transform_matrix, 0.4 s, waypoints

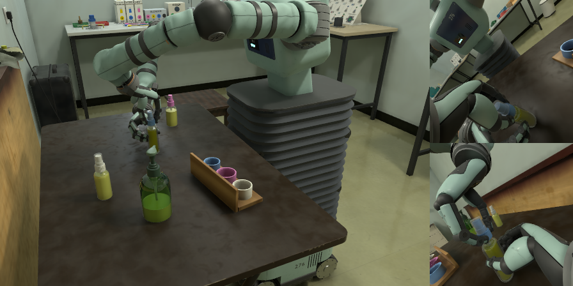R 533 102 798, -35 87 -35, 93 36 -4, 25, tips 17 19 105, 18 56 106, 5 57 106. L 528 105 846, 0 -1 -100, 94 35 0, 16, tips 13 -21 104, 20 -51 106, 5 -48 105. Base. Camera 716 1052 1235, -34 -83 -44, -92 38 -1
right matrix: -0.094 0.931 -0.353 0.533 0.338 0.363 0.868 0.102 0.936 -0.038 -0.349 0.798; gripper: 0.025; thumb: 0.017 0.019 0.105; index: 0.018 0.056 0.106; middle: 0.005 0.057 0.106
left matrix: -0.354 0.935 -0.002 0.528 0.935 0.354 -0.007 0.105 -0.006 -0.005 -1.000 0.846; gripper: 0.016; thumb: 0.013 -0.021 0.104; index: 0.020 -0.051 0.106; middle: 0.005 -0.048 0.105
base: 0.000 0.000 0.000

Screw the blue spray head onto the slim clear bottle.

right matrix: -0.089 0.931 -0.354 0.532 0.346 0.363 0.865 0.102 0.934 -0.045 -0.354 0.794; gripper: 0.010; thumb: 0.019 0.065 0.079; index: 0.016 0.024 0.090; middle: 0.004 0.038 0.097
left matrix: 0.447 0.895 0.000 0.527 0.895 -0.447 -0.002 0.106 -0.002 0.001 -1.000 0.846; gripper: 0.002; thumb: 0.014 -0.030 0.102; index: 0.019 -0.042 0.104; middle: 0.005 -0.044 0.103
base: 0.000 0.000 -0.001
